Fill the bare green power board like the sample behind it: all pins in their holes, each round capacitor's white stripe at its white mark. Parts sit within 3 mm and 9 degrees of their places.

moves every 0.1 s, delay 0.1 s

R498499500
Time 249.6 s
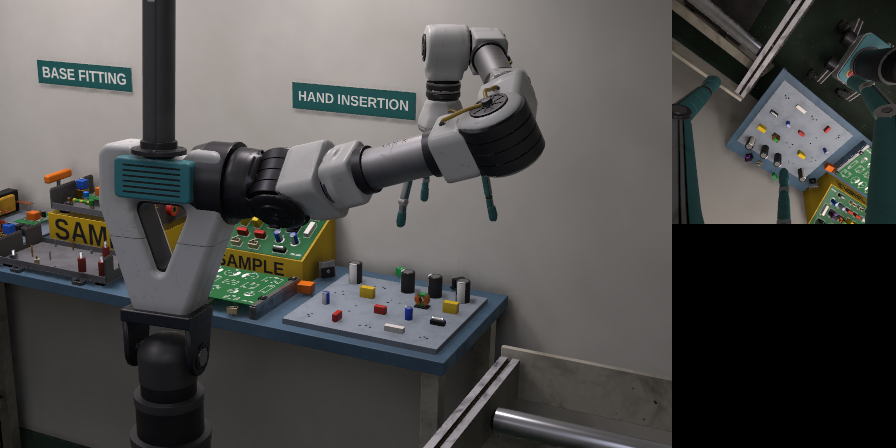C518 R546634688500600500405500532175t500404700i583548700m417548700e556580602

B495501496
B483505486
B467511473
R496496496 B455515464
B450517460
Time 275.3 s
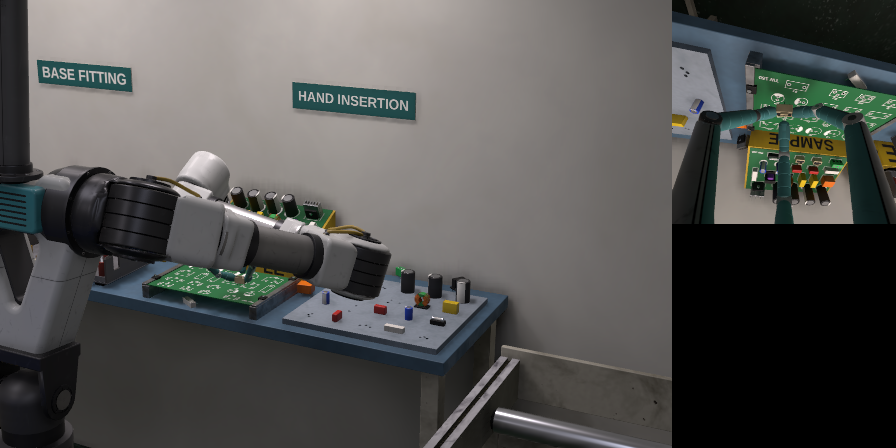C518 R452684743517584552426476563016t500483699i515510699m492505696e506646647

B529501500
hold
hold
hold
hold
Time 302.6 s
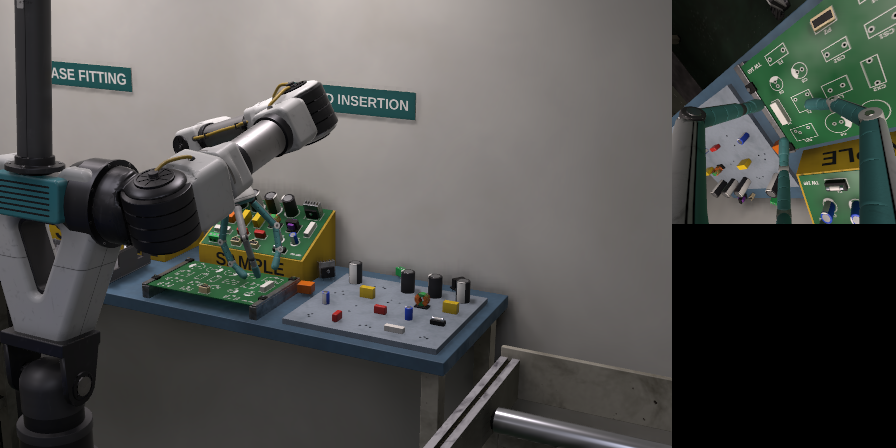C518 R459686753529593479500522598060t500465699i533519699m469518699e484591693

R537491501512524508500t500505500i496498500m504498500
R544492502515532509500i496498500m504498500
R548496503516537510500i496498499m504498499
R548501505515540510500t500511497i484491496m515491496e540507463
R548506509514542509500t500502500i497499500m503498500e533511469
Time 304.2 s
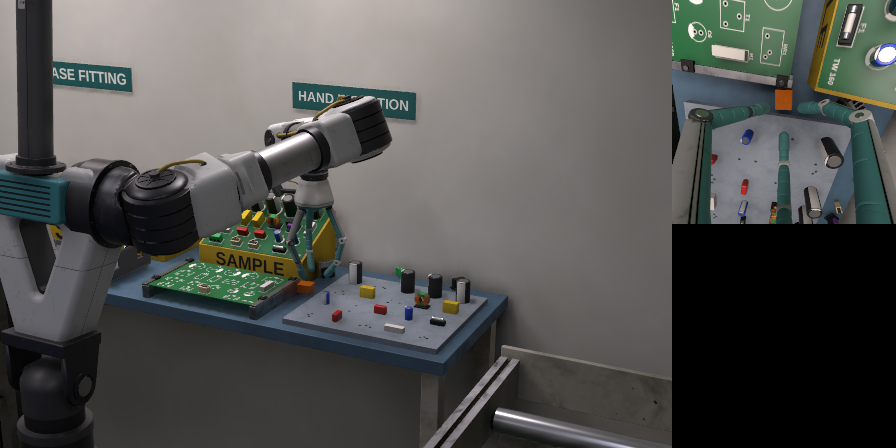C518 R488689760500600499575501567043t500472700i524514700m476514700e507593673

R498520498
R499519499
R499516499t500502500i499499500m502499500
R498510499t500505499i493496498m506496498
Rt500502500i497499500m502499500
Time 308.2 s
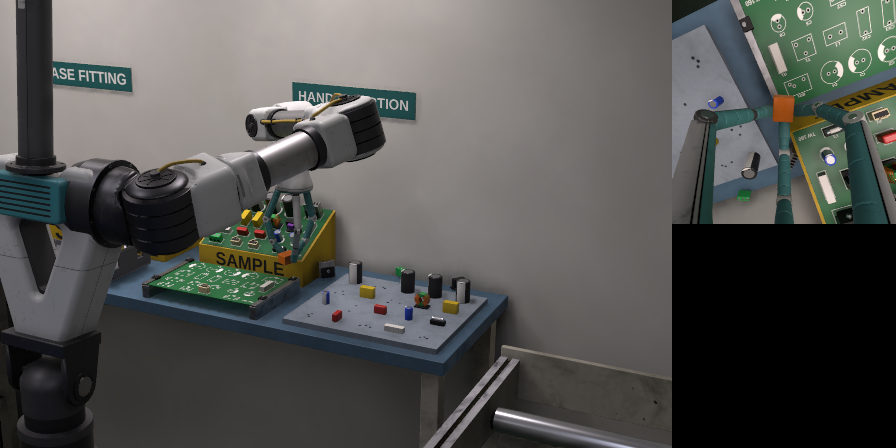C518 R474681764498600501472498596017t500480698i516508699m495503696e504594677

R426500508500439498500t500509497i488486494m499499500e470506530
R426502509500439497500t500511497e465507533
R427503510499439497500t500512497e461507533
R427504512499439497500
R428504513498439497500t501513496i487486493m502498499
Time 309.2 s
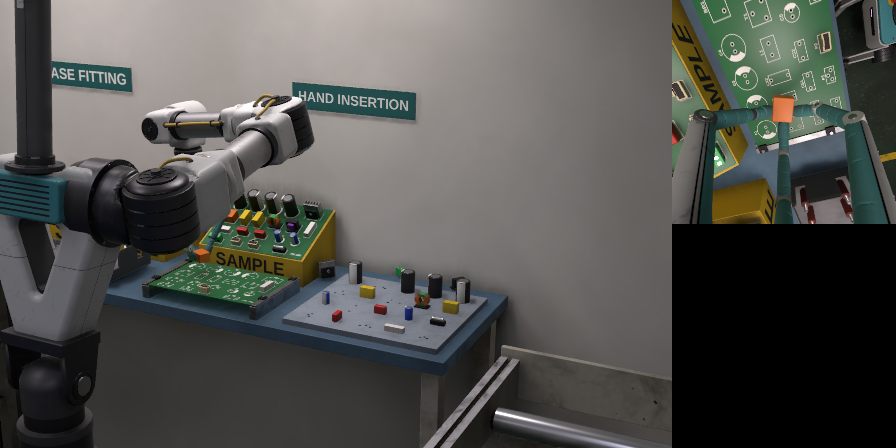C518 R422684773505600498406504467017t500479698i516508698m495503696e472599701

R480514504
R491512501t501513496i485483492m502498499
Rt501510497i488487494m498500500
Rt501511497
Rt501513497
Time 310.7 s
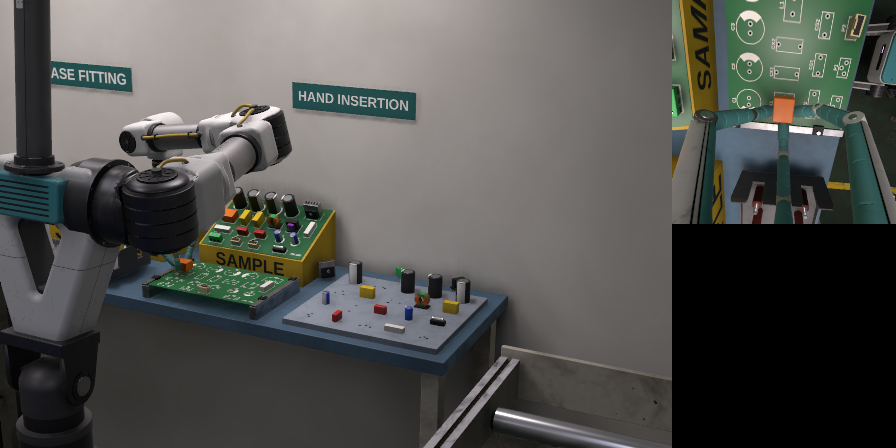C518 R413691775508600498422505437018t500480698i515509698m493503696e464604705

R499506499
R499507499t501514496m505497498
R499508499t501515495i484481491
R499508499t501515496
Rt501515496
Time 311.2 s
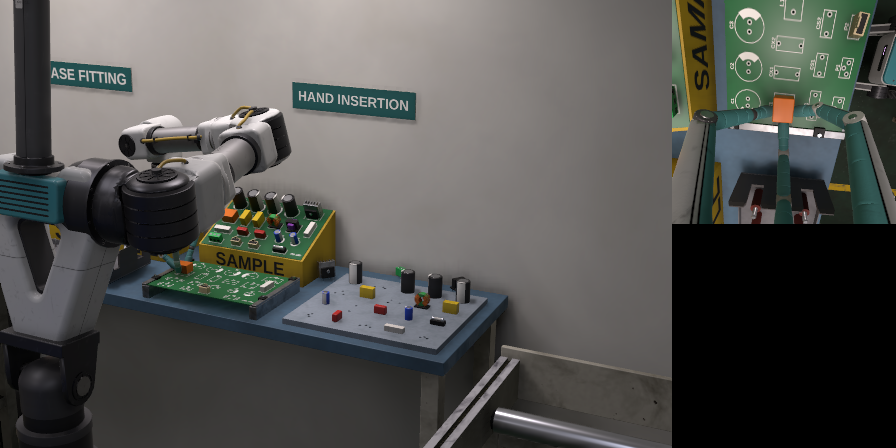C518 R413692775508600498422505437017t500479698i516508698m494503696e464605705

R500504499
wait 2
R500501499
R500499499t501511497i487487495m504498498
Rt500504499i496495498m501499499
R500499499t500499500i501500500m499500500
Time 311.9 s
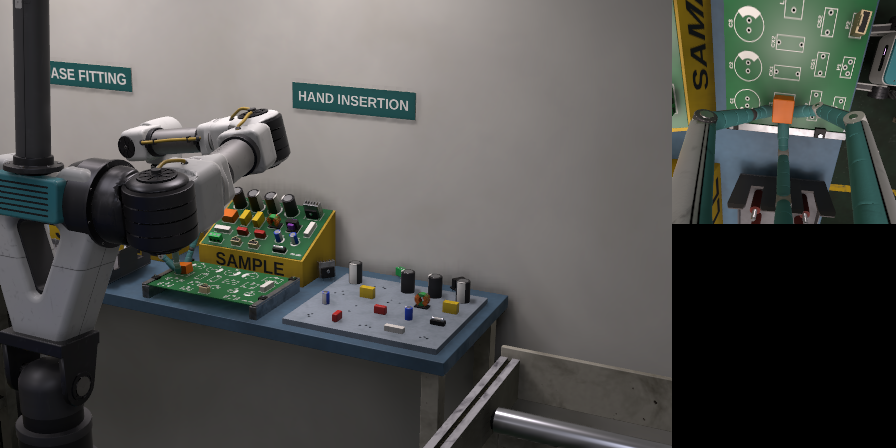C518 R413693775508600498423505437018t500479698i515509698m493503696e463605705

Rt500499500i501500500m499501500e499498500
Rt500498500i502500500m499501500
Rt500498500i502500500m498501500
Rt500497500i503501500m498501500
Rm498501500
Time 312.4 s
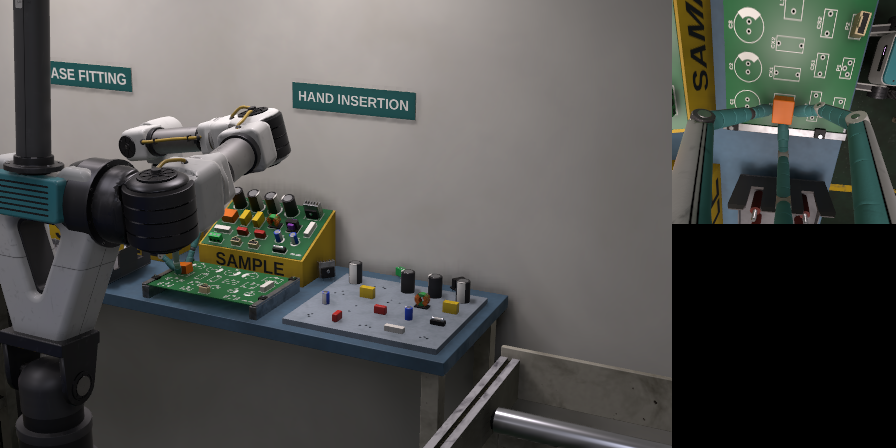C518 R413693775508600498422505437023t500476698i517510698m491504696e464605705

Ri502501500m495503501
Rt500500501i502501501m490506502
Rt500501501i502501501m490507503
Ri502501501
Rm493505502
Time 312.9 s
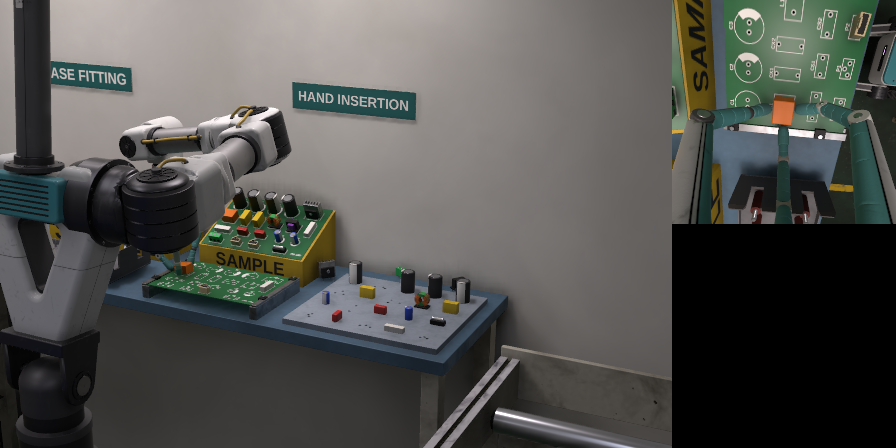C518 R414693775508600498422505437032t500475699i521512699m484508697e464604705

Rm492506502
R498499499m491506503
R498494499m491506503
R498487499
R498480500m494504502
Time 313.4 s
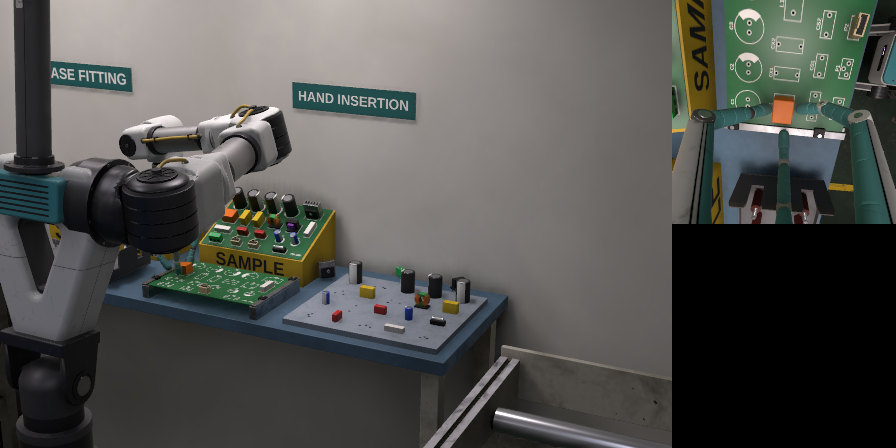C518 R413692775508600498422505437038t500475699i522512699m477513700e464604705

R498476500t500499500m501500500
R499481500i501501500m503498499
Rm504497499
hold
R499498499
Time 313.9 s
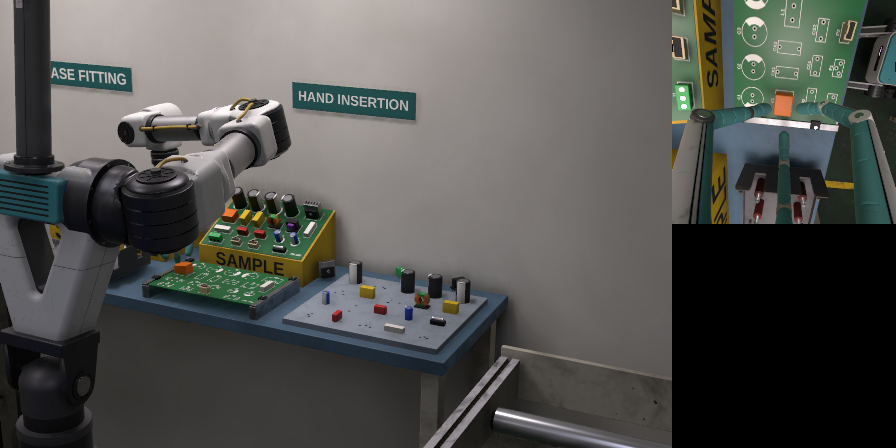C518 R413685775508600498422505437039t500474699i522513699m477513700e464601705

hold
hold
R500495492500496499500
R501492486501494499500
R501494482500497499500
R500500482500502500500e512496495
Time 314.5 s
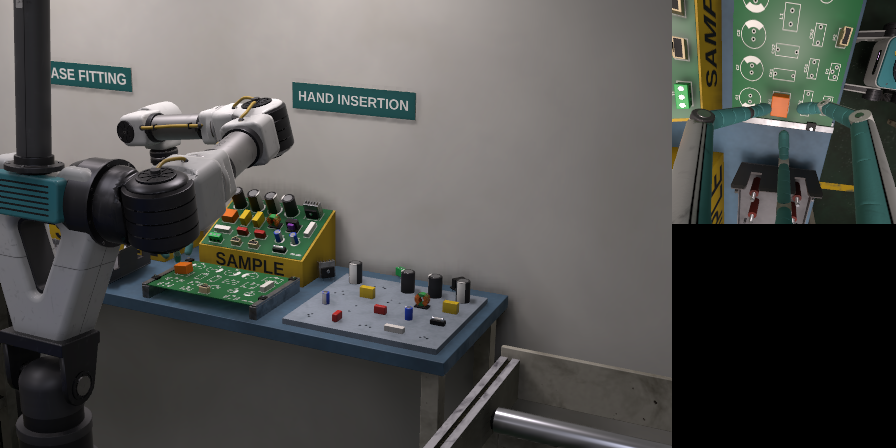C518 R413684773509600499425506434039t500474699i523513699m478513700e465600704

R499507487499505501500
R499511493
R499509497
hold
hold
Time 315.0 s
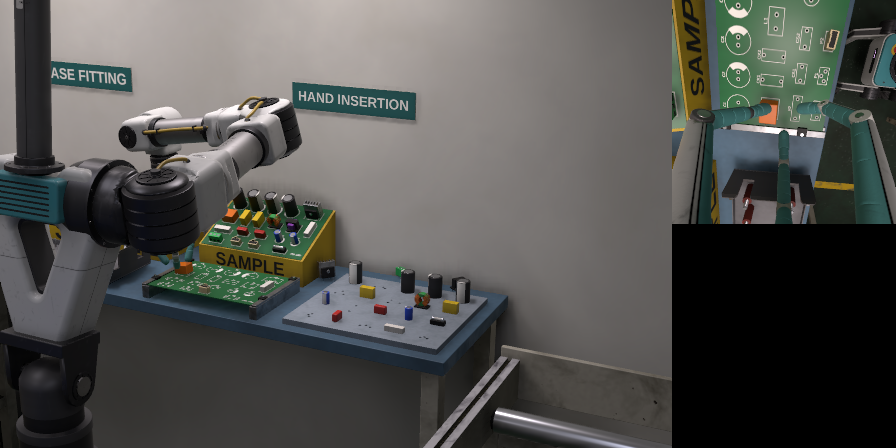C518 R414687769508600498422504437039t500474699i523513699m478513700e469600703

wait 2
R499500500
R499502500
R499503499
R499504499
R499504499
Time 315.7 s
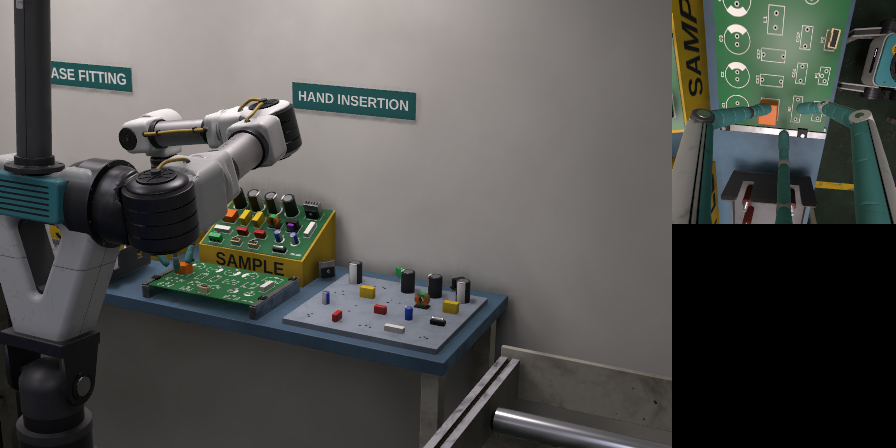C518 R414688769508600498422505437039t500474699i523513699m478513700e469601703

R498505499
R498506499
R498507499
R498508499
R498508499t500500501
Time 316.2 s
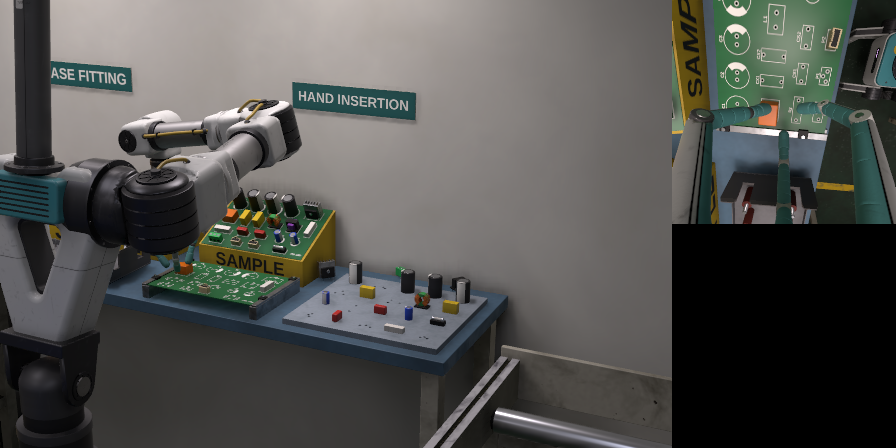C518 R414688769508600498422505438039t500474699i523513699m478513700e468601703

R498509499
R498510499
R497512499
R497513499t500499502
R499500501500500500500
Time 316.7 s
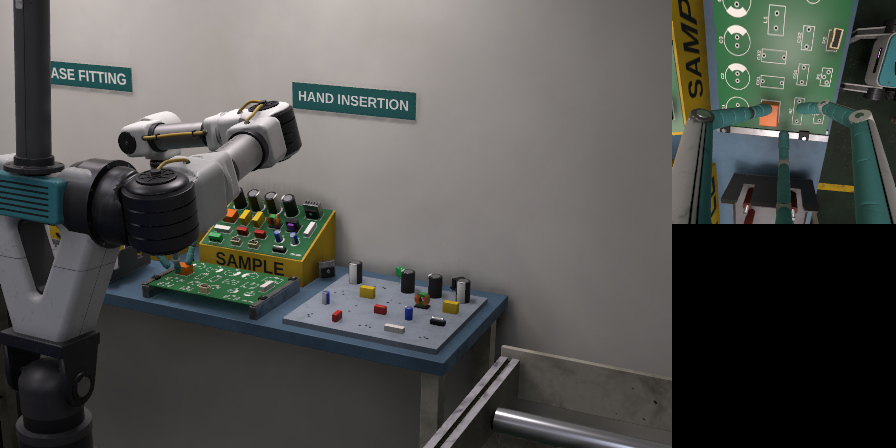C518 R414689769509600499422506438038t500475699i523513699m478513700e468602703

R498500500499499501500
Rt500498502
Rt500497501
Rt500497501
hold
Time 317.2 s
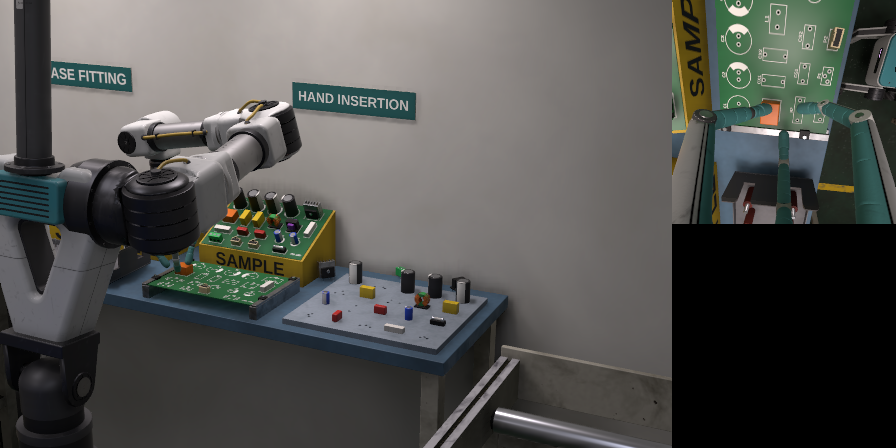C518 R414688770509600499422506437038t500475700i523513699m478513700e468601703

hold
R498494498498500501500
R498486498
R498479498t500499500
R498477499t500501499
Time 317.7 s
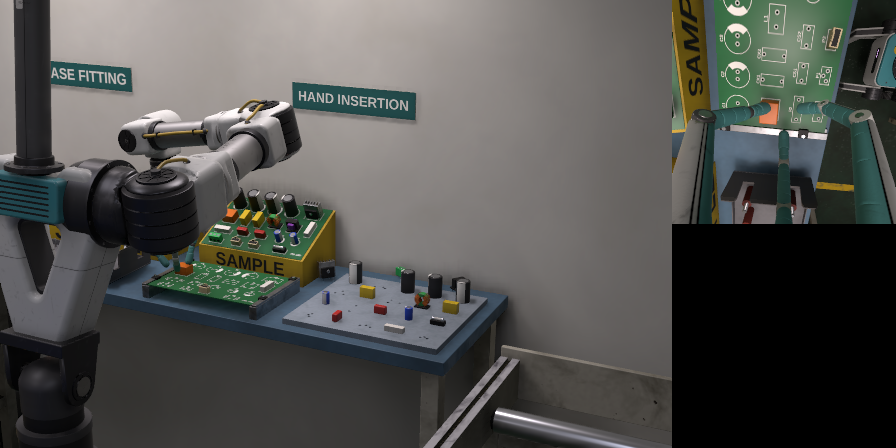C518 R414687769508600498422505437040t500473701i523513699m478513700e469601703

R499483499
R499490499
hold
hold
hold
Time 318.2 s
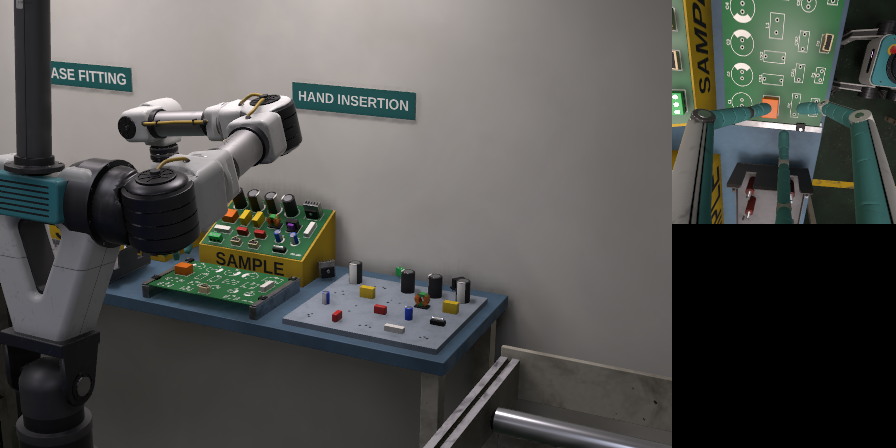C518 R414682769508600498422504437039t500474700i523513699m478513700e469598702

hold
R513497499501501499500t500504500i498499501m503498500
R529495497502505498500t500506500i496498501m505497500e520494490
R551492495504516496500t500506500i496498500m505497500e532488483
R566491494506529495500t500501499i498499499m501500499
R575490494508539494500t500506498i492495497m507496497
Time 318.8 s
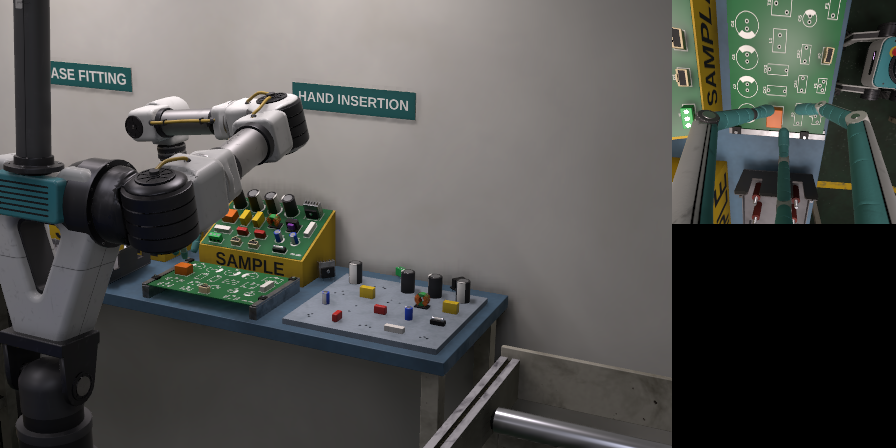C518 R421680769509600499419507441030t500479700i519511700m482510700e474597700

R579491494510545494500t500502500i498499500m502499500
R581492494511548494500t500504499i496497499m505497499e540490471
R581493495512549494500t500509497i489494496m511493496e537492471
R581494497512549495500t500499501i501500501m498501501e534494471
R581496498513549496500e532498472
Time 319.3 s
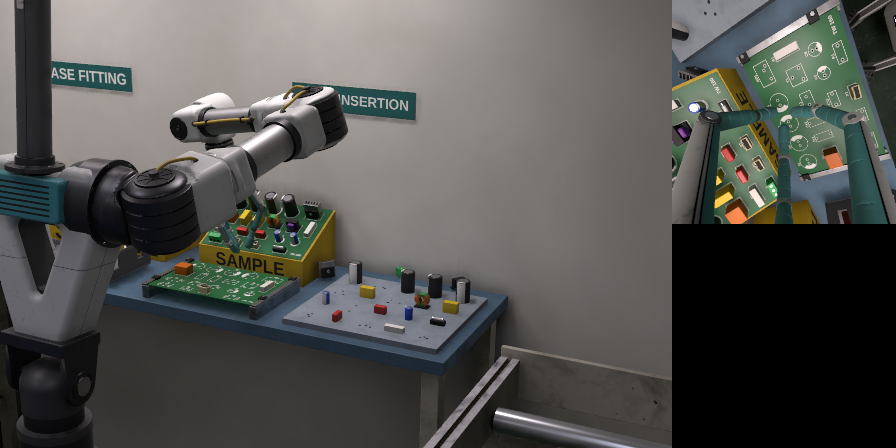C518 R452677767517598504402518496014t500486698i512507697m489506697e490592689

R582498499513549497500i507504503e529501474
R582499499513549497500e527504474
R582500500514548498500e524506477
R582501501514547498500e522509478
R582504501515547499500e519510482
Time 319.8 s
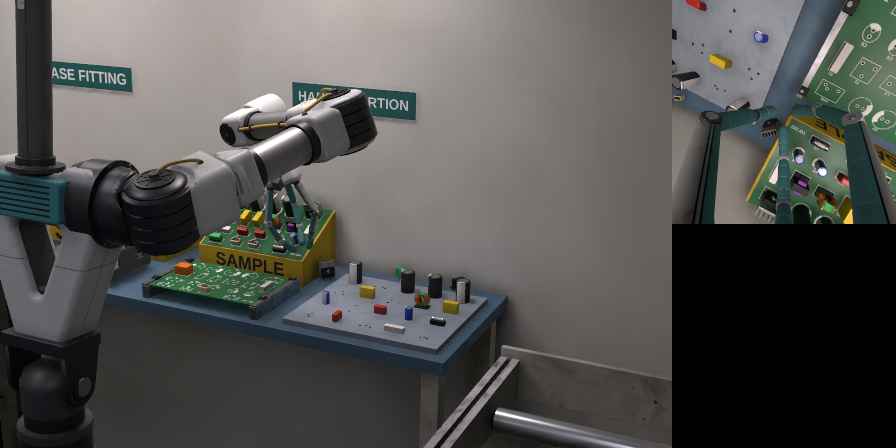C518 R484677767525597507421516559023t500482700i516509699m484509700e502592678

R582506501515546499500
R582507501515545499500
R582508501514543500500
R581510501514542500500e508518495
R581513502515542500500e505518498
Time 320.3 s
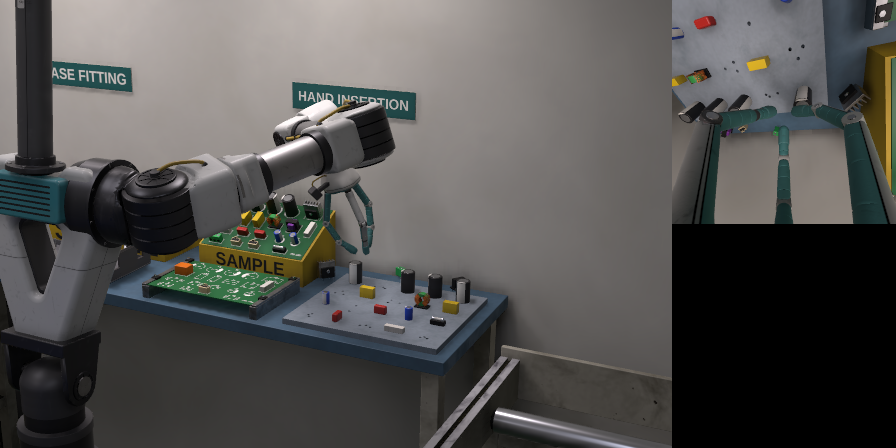C518 R520679768531595508476499597023t500482700i516509699m484509700e509598671

R579517502516543500500
R574520502516543500500
R559521502514535500500
R542520502510525499500
R522513501
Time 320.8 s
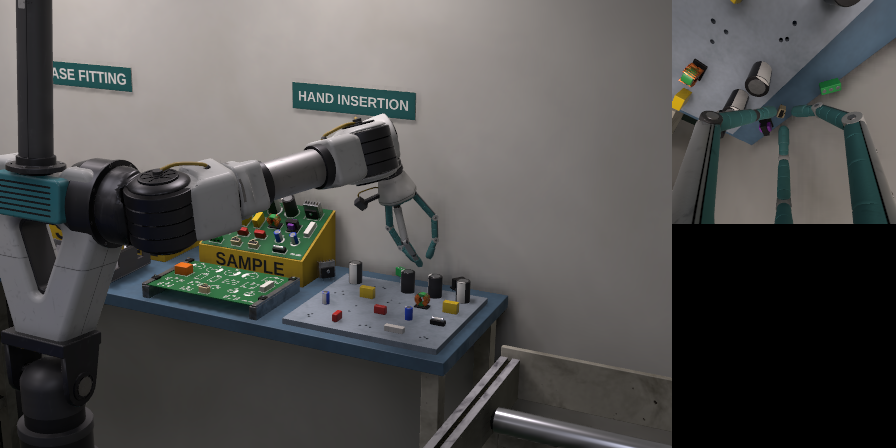C518 R547686769534594508526482595023t500482700i516509699m484509700e510604672

R510507500503506499500
hold
hold
hold
hold
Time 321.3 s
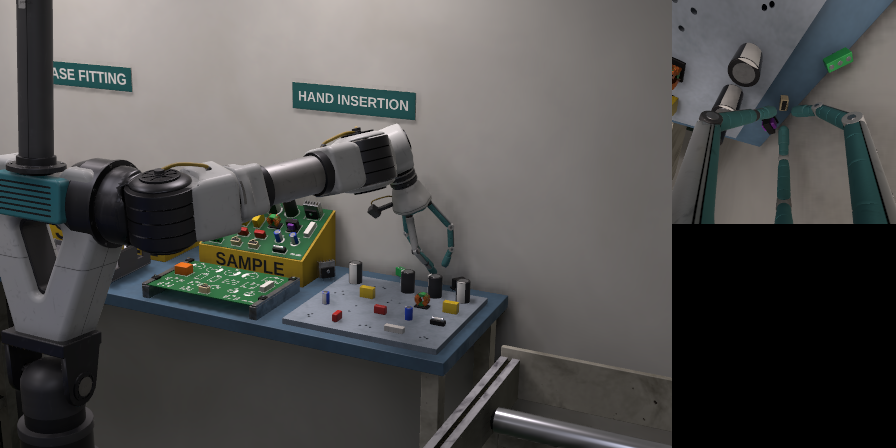C518 R553690770536593509537477590023t500482700i516509699m484509700e509607673

R500504499501500499500
R502509500501500498500
R504515500
R505517501
R505516501
R504513501t500501500i499500500m501500500
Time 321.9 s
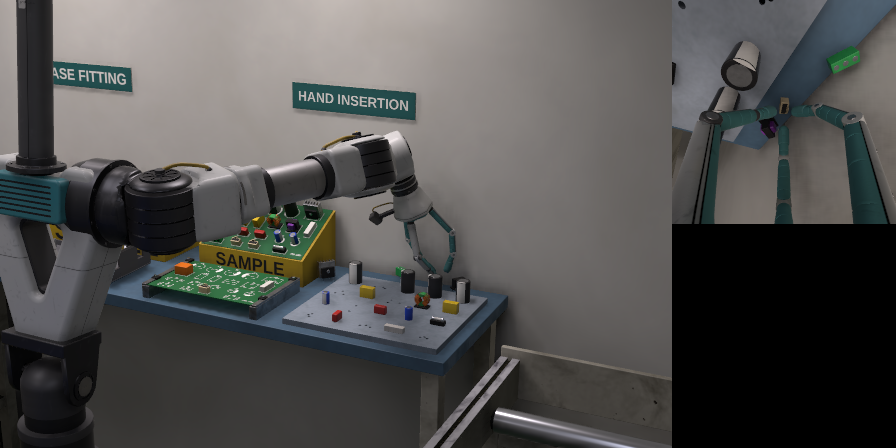C518 R555694770537592510536476590023t500482700i516509699m484509700e509611673

R502508500
R499503500501500499500t500502500i498499500m502499500
R497501499t500505498i494497498m506497498
Rt500501500i499499500m501499500
hold
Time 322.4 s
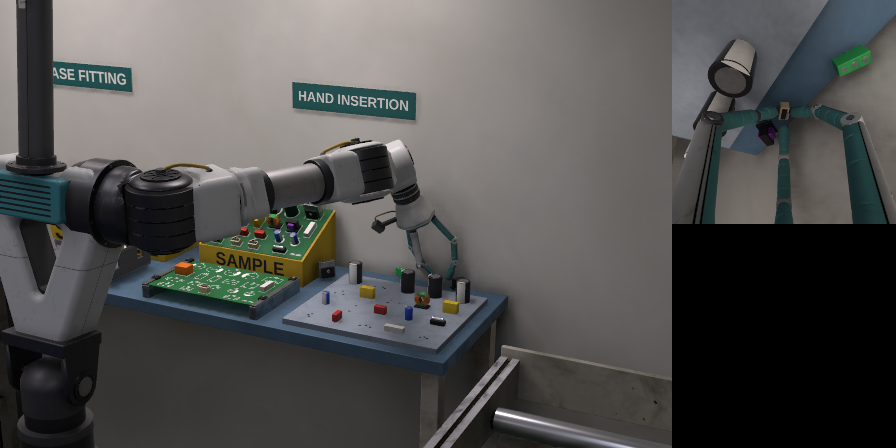C518 R556698770538592510536475590015t500486699i512507699m488507699e509612674

Rm498501501
hold
Rt500501500
Rt500506498i494496498m506496498
Rt500503500i498499500m502499500
Rt500503499i497498499m503498499
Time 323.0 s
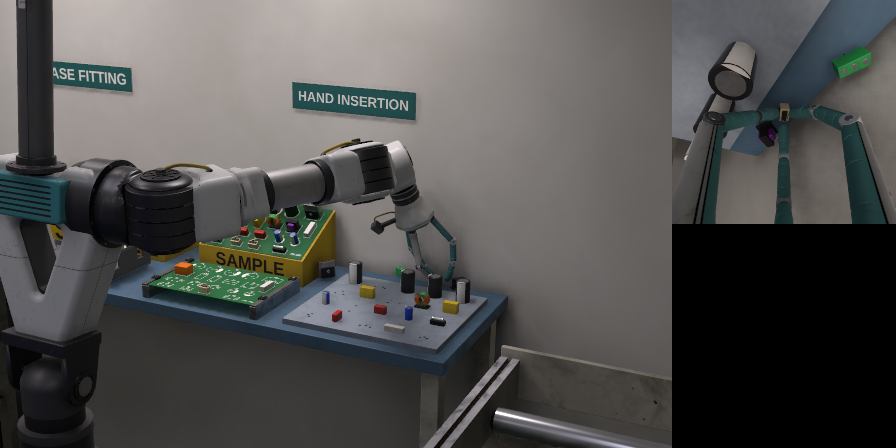C518 R556698770538592511536475590013t500487699i511507699m489506699e509612674

Rt500509497i490494496m509495496
Rt500515494i481488492m518490492
Rt500516494i479487491m519490492
Rt500510496i487491494m510494496
R498496499t500509497
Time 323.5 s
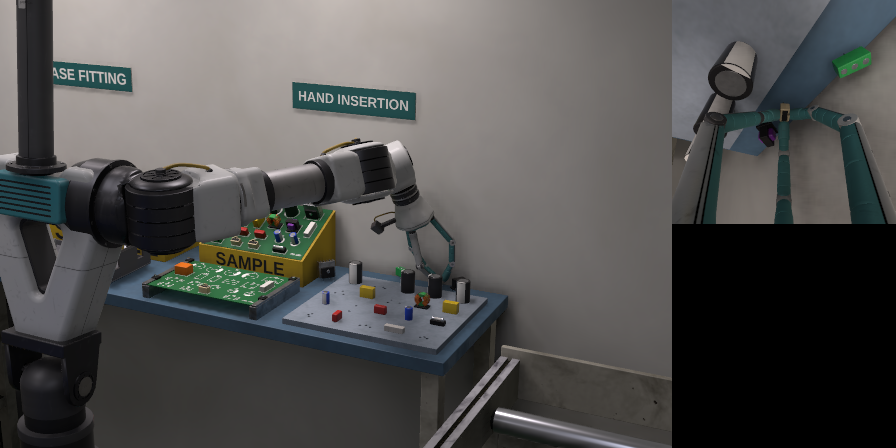C518 R556698770538592511536475590008t500489698i510506698m493504697e509612674

R498491499e498496504
R498484499i488490494m510495496
R499476499
R499473499
R499473499
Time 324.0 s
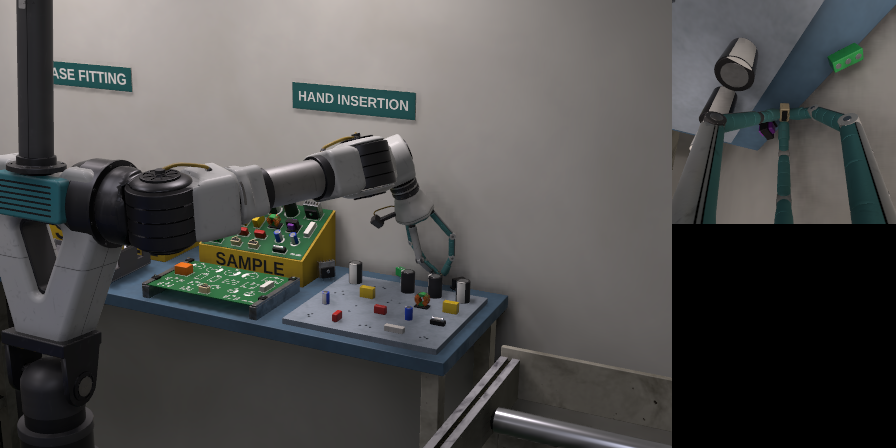C518 R556693770538592511536475590008t500489698i510506698m492504697e509610673

R499479499
R498485500
hold
hold
hold
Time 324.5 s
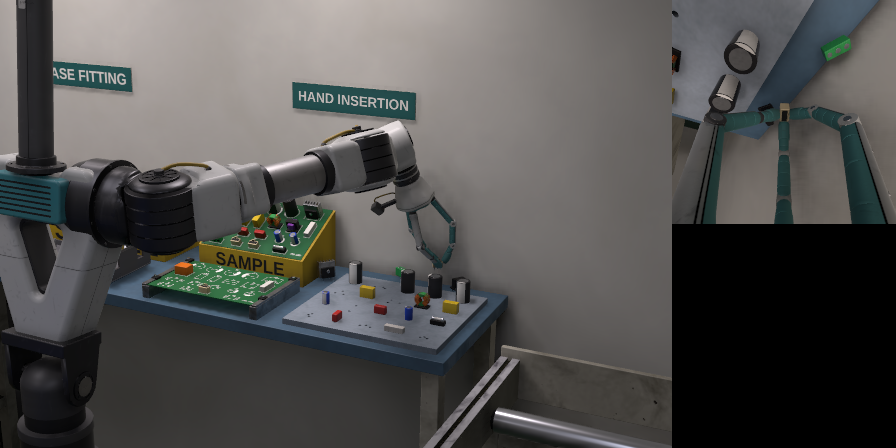C518 R556687770538592511536475590008t500489698i510506698m492504697e509607673

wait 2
R499499499
R491497498499501501500
R478495496498501503500i488489494
R459491495497503505500e497491503
R440487493496506507500e496488503
R427484492496508508500e494484506
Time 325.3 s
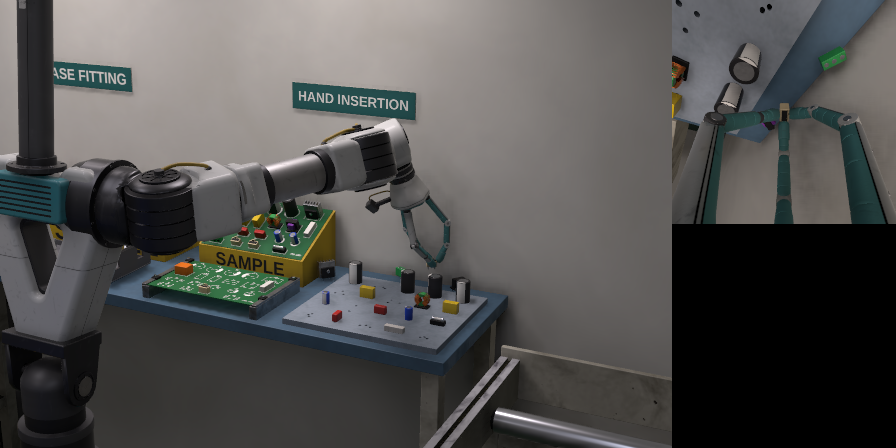C518 R551687770536593509538477590008t500489698i510506698m493504697e509606673

R420484491495510508500e492487507
R418484490495510508500e490486510
R417484490494510508500t500512496i485488493m511494496e487487513
R416485490494511508500t500510497i487489494m509495497
R416486490494512507500
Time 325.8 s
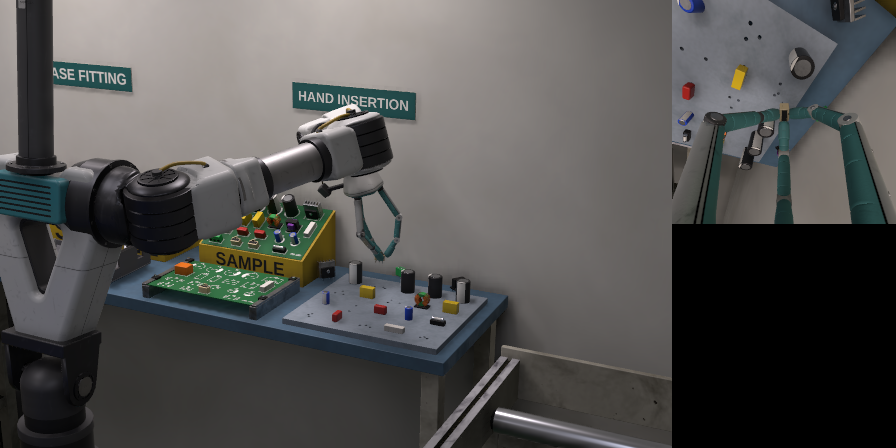C518 R521682766527596500550486585008t500489698i510506698m493504697e507599675

R416488489493513507500
R416490489493514506500e478495522
R415494489493515505500e475494523
R415498488493517502500
R415503487495517499500
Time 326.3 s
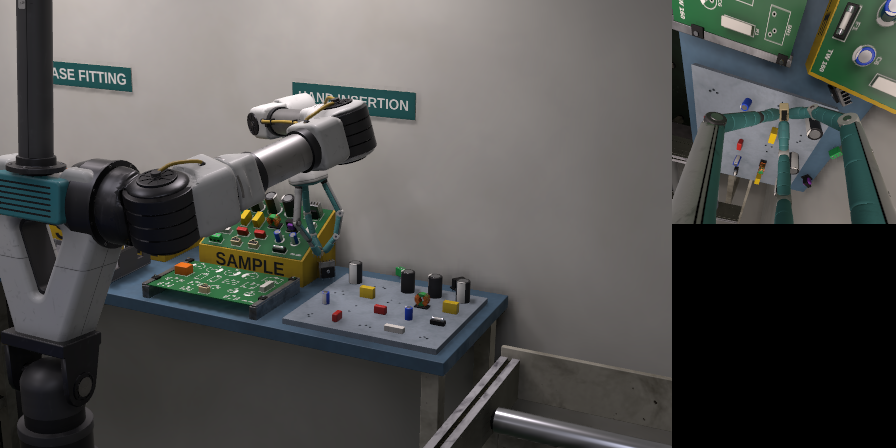C518 R488678761518598488565497576008t500489699i510505698m493504698e500596682

R414506486496516496500
R414508486499513493500e466499526
R413509485501509491500e462496526
R413510484503505490500e459496526
R413511483504502490500e452496528
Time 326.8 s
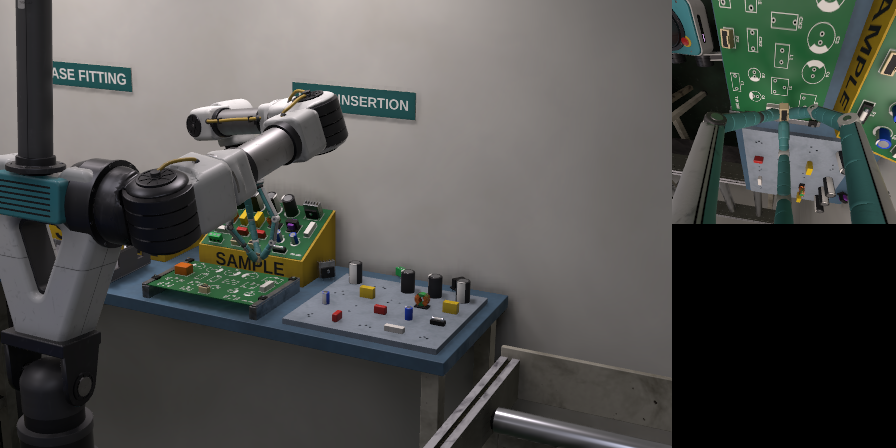C518 R456680756520596481578496562008t500489699i510505698m493504698e487594692

R417512483505500489500
R424512485505499489500
R440513488505499491500
R462516492503499494500
R481515496
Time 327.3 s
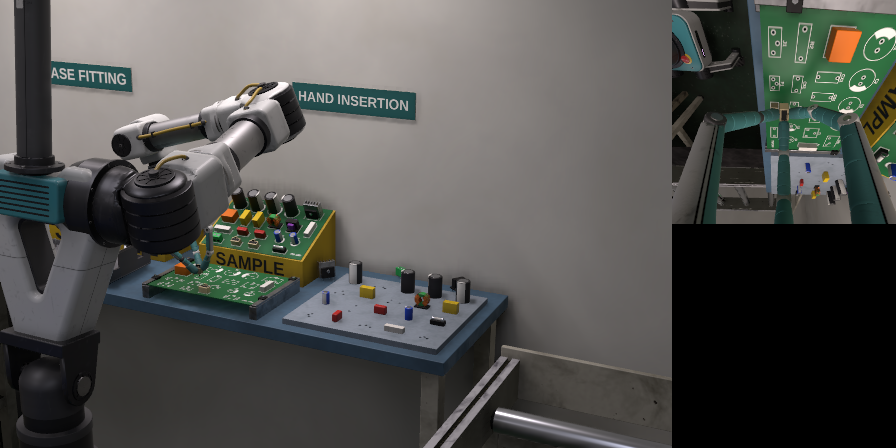C518 R424685751535593487577480560008t500489699i510505698m493504698e466593703

hold
hold
hold
Rt501511496m508495497
hold
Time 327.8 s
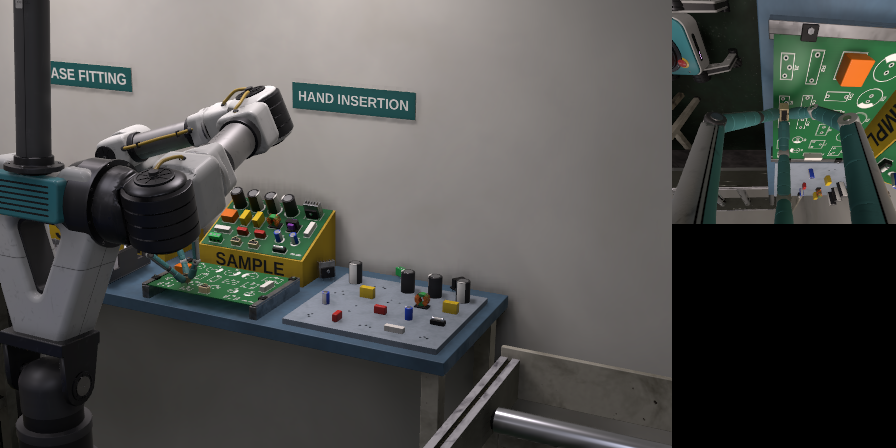C518 R422688750536592488577478561008t500489699i510505698m493504698e464595704

hold
R500499499500501500500
R501499499500503500500
R501500500
R501503500501503500500
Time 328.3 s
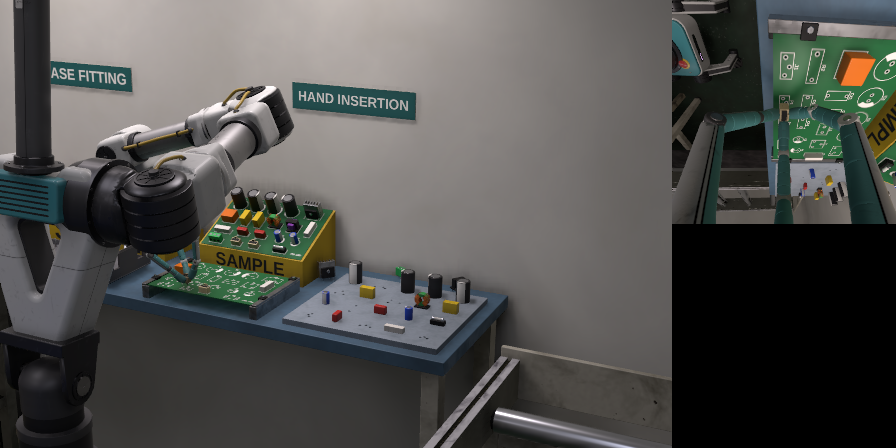C518 R422688750536593487577478559008t500489698i510505698m492504698e464595703

R500504500
R500505500
R499504499
R499505499
R498505499
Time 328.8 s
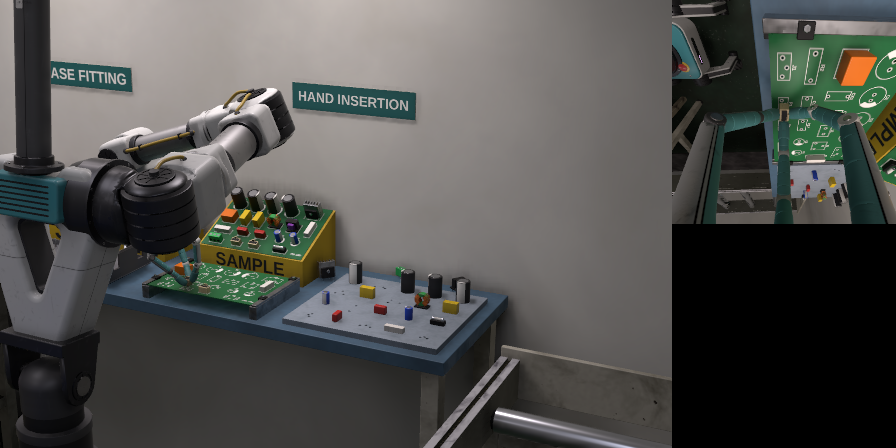C518 R423690750535593487579478558008t500489698i510505698m492504698e465596703

R498505499
R499506500
R499508500t501512496i484487493m510494496
R499508500t501514495i482485491m514492494
Rt501515494i481484490m515491493
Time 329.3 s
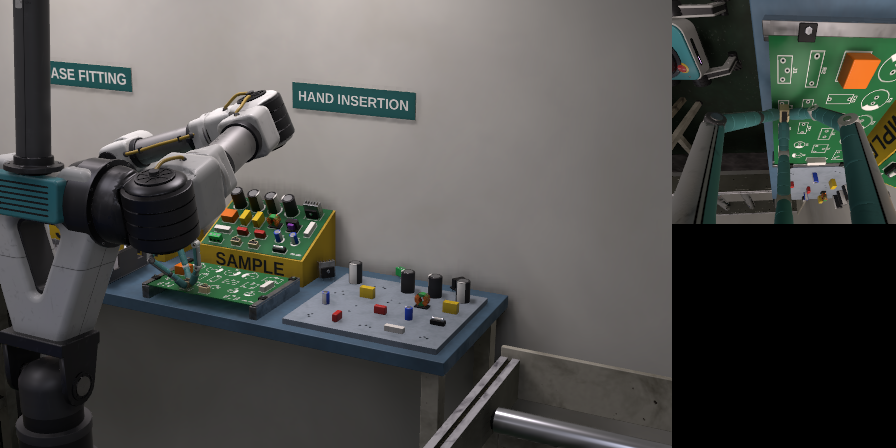C518 R422692750535593487579478558008t500489698i509506698m492504698e465597704

Rt501514495
Rt501514495i483484491
hold
hold
R499506500
R499508500
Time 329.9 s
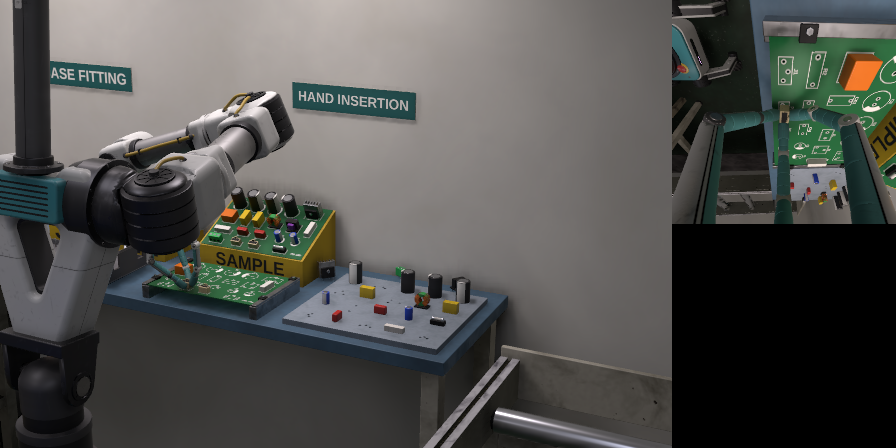C518 R422692750535593487579478558007t500489698i508506697m492504698e465598704

R499510500t501514495i484483492
R500512500
R500514500
R500515500i482488492m518490491
R500517500
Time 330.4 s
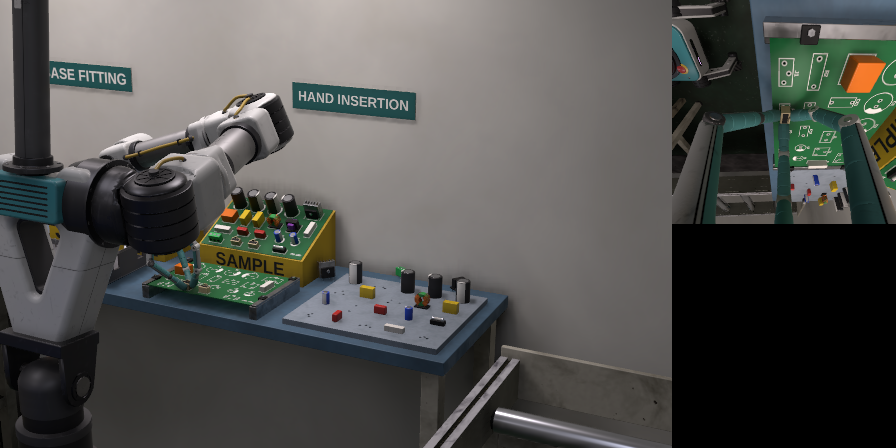C518 R422693750535593488579478558007t500491696i508507697m491505698e464598704

R500519501
R501520501e498508502
R500500502e502500499
R501500502
hold
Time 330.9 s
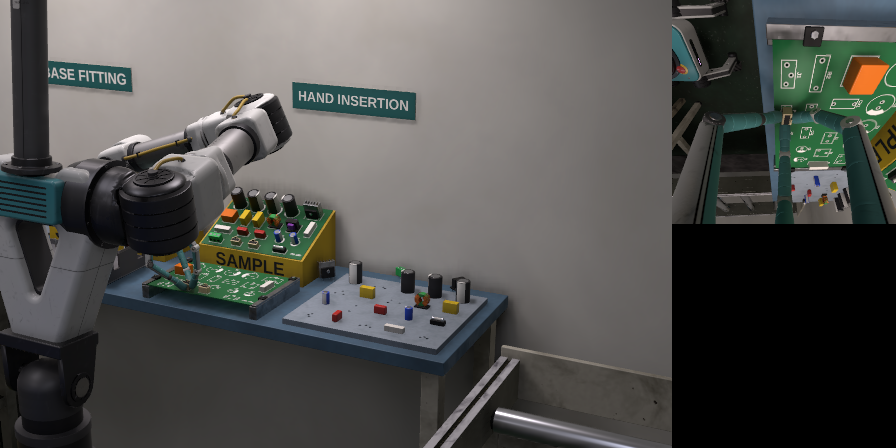C518 R422693750535593488579478558007t500493695i507510697m492506698e464599704

hold
hold
hold
R500500500
R500499500t500510498i487490495m513492495
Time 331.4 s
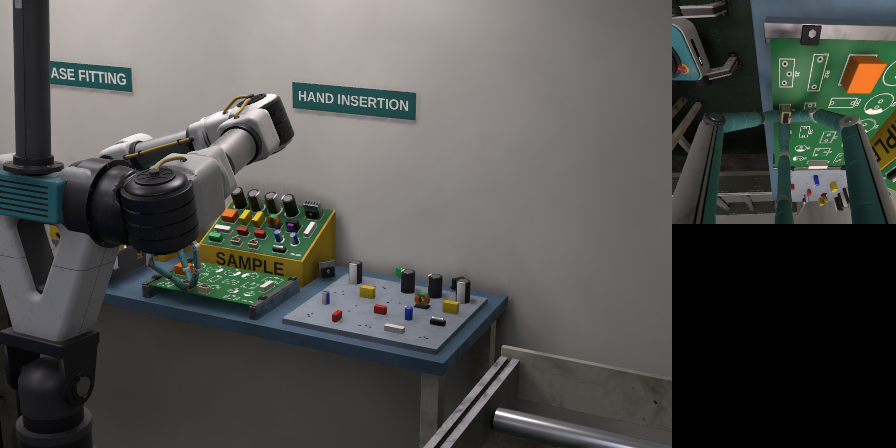C518 R422693750535593487579478558007t500491696i508509697m492505698e465599704

Rt500503499i495497498m504497498
Rt500500499i500501500m499501500
Rt500499500i501501500
Rt500499500i501501500m498501500
Rt500498500i502501500m498501500
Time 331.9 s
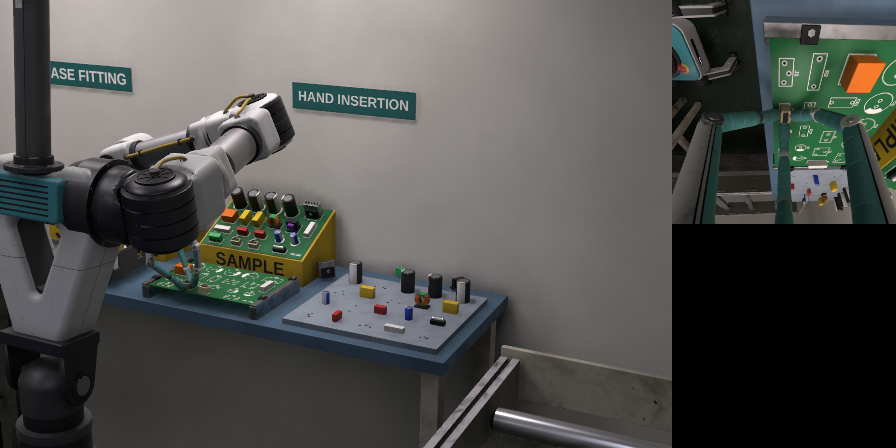C518 R422693750535593487579478558011t500489697i510510698m490506698e465598704

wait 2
Rt500499500
R500499500
hold
R501499499
R501498499
R500492499
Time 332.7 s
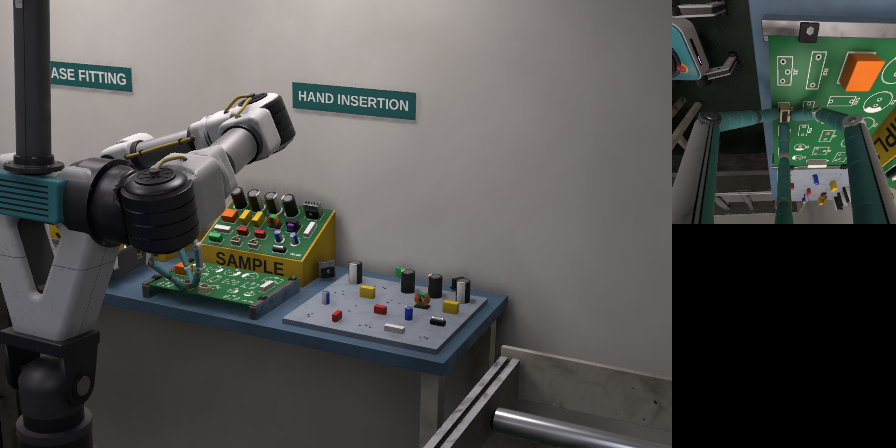C518 R423693750535593487579478558015t500487696i511511698m489507698e465598704

R498486500
R496479500
R495477500
R496482500t500499501i502499500m497502500
Rt500496502i504499501m496502501
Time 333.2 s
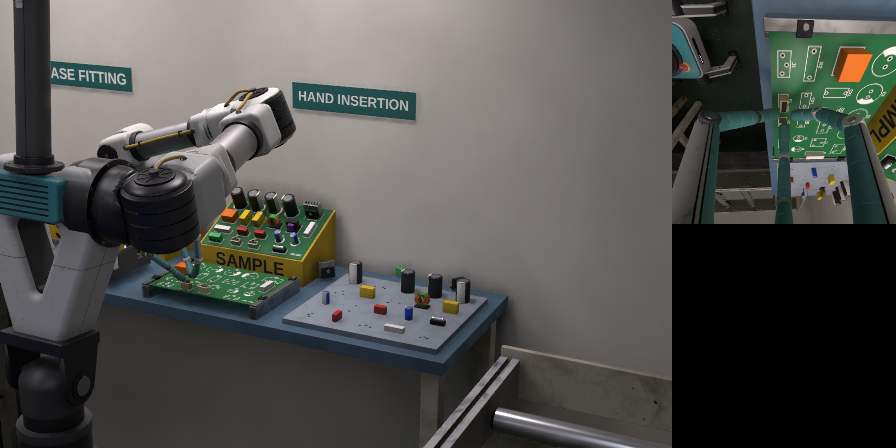C518 R422687750535593487579478558015t500487696i511511698m489507698e465596703

Rt500495502i504499501m496502501
Rt500496502i503500501m497501501
Ri502500501m498501501
Rt500499501
R498499500t500496500i504502500m497502500
R493498501502499504500t500495500i505503500m495503500
R487497502505499509500
